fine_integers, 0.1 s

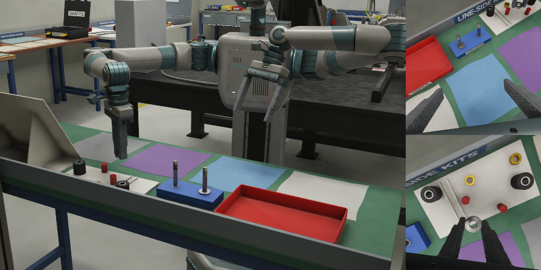R 653 -301 97, 0 0 -100, -64 -77 0, 34. L 482 85 226, 38 -24 -89, -53 -85 0, 128. Base. Camera 1837 370 645, -89 -30 -34, -32 95 1
65299,-30088,9742,-29511,10721,64,3396,48237,8542,22584,28221,-8062,6757,12800,0,0,0

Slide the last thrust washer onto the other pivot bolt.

66105,-25272,12117,-29515,10724,65,30,48244,8573,22583,28215,-8060,6758,12800,0,0,-1
